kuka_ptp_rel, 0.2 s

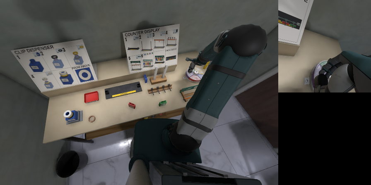R joints 24 36 104 12 0, 583 -212 132, -15 7 -99, 90 -40 -16, 24, tips 15 26 124, 24 65 125, 6 66 125. Torso joints 672. Base. Head 2 62. Camera 4 175 804, 47 2 -88, 4 -100 0

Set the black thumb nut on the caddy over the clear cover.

PTP_REL {A1 2.89, A2 5.00, A3 -5.56, A4 -3.99, A5 0.12}
GRIP(9.3)
